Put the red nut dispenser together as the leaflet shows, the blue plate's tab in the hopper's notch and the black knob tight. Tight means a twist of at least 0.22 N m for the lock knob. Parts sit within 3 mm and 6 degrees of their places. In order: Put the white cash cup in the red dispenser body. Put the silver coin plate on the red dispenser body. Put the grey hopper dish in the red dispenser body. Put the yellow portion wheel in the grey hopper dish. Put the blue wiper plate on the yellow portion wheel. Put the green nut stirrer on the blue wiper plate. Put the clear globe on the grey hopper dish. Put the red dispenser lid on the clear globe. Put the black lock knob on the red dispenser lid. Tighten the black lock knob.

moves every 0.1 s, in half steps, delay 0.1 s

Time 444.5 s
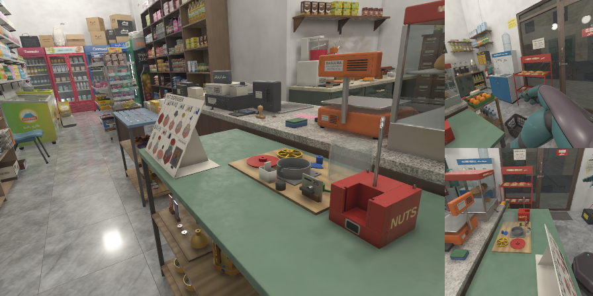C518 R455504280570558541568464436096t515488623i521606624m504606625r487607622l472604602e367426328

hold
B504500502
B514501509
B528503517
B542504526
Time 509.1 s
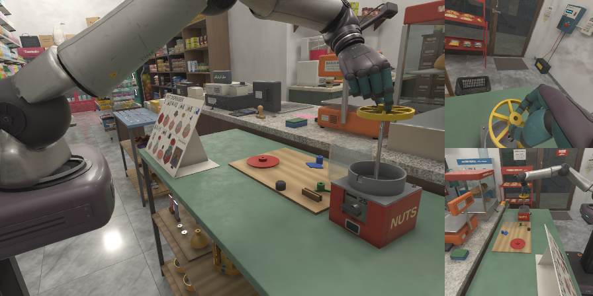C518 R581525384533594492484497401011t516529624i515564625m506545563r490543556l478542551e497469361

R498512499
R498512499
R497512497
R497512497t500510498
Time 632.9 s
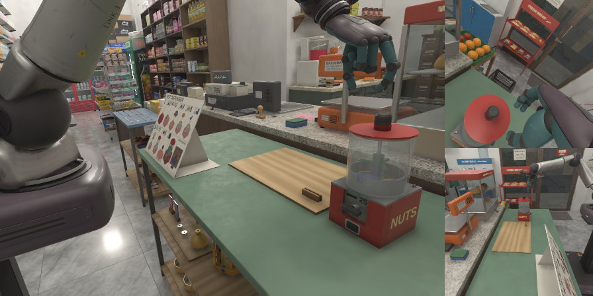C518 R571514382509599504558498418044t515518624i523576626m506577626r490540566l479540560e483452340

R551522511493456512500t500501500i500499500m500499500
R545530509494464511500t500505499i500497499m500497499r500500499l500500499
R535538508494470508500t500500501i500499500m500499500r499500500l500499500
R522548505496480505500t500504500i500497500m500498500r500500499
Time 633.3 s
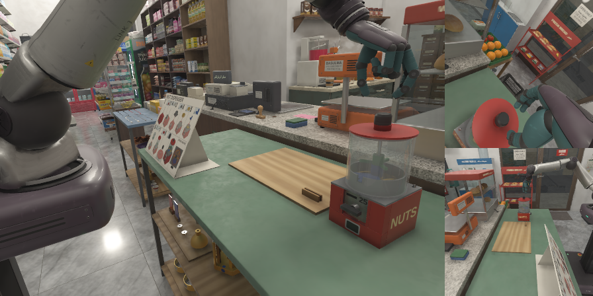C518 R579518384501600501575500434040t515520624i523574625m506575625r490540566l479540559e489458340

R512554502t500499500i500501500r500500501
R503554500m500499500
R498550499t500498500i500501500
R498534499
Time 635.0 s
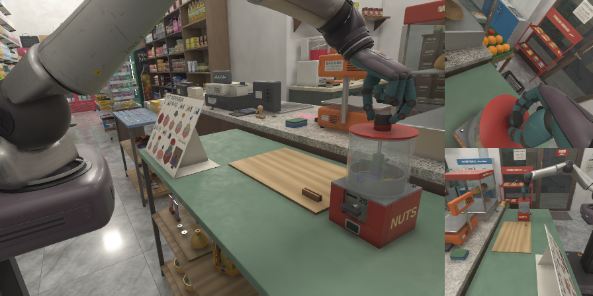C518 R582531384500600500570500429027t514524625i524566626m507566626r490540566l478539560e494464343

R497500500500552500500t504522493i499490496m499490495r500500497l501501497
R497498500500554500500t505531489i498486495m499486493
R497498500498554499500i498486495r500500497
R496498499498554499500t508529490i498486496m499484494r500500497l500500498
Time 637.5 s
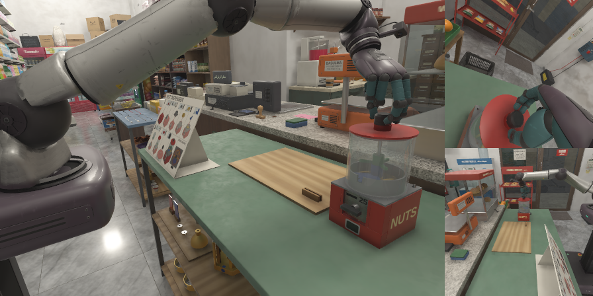C518 R581531384500600500515500401035t514521625i524572625m506571626r491540564l478540556e501477362

R498496499i500504500r499500502l500500502
R497486497i500503500
R493466496
R481448495501500498500
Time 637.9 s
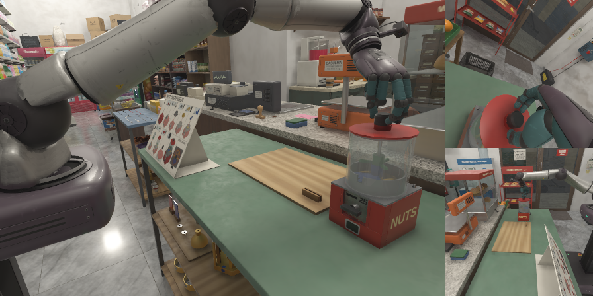C518 R582530384500600500515500401041t515519624i524575625m506575626r490540566l478540558e501477362

R462436492502500491500l501499501
R438432487503500484500
R412430481504500477500
R394432477505500473500
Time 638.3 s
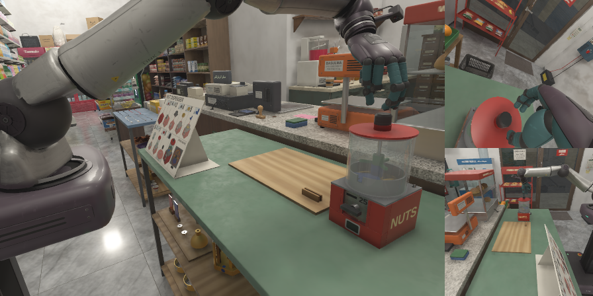C518 R577522384504600500515500401042t515519625i524575625m506575626r490540566l479539559e497468357

R387434477504500470500
R396442479503502474500
R416454482504502480500e423434455
R442470488503500487500
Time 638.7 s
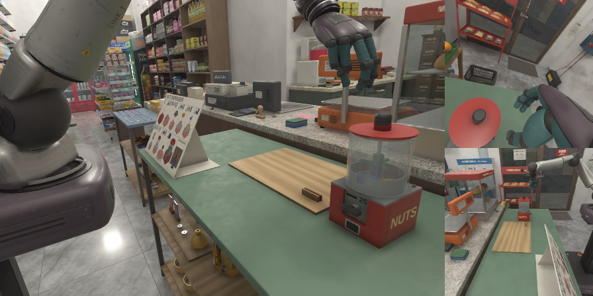C518 R561511380520598503515500401042t515518625i524575625m506575626r490540567l479539559e482450344

hold
hold
R496498499500500500500
hold
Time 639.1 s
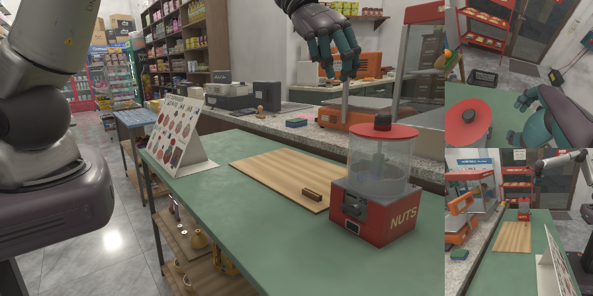C518 R554507379526596504515500401042t515518625i524575625m506575626r490540567l479539559e475444340

hold
hold
hold
hold
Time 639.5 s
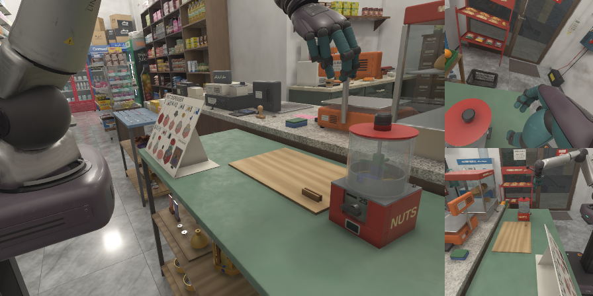C518 R554507379526597504514500401042t515518625i524575625m506575626r490540567l479539559e475444340

R498498499
hold
hold
hold
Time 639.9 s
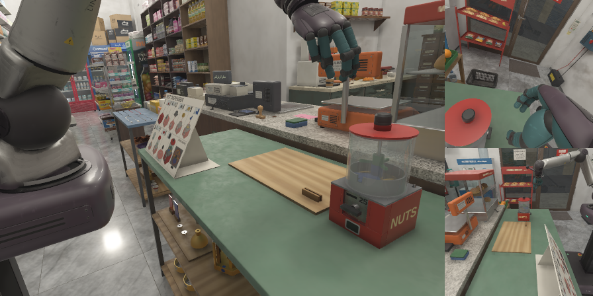C518 R554507379526597504514500401042t515518625i524575625m506575626r490540567l479539559e475444340

done
